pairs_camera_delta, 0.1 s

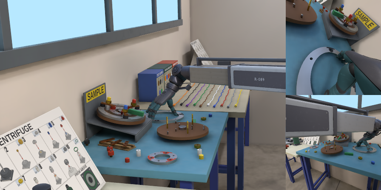R 104 107 1944, 6 95 29, -87 19 -45, 93, tips 14 -18 119, 21 118 109, 4 120 111, -12 116 111, -29 117 86. Base. Camera 1369, -4 -98 -21

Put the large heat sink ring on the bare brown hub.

position x=+0 y=+3 z=+1 rotation rx=+0.8 ry=+0.3 rz=-1.5 thumb thumb_x=+1 thumb_y=-16 thumb_z=-14 index index_x=+0 index_y=+10 index_z=-7 middle middle_x=+0 middle_y=+15 middle_z=-11 ring ring_x=-1 ring_y=+13 ring_z=-9 little little_x=-1 little_y=+4 little_z=-4 | base forward=+0 left=+0 turn_left=+0.0
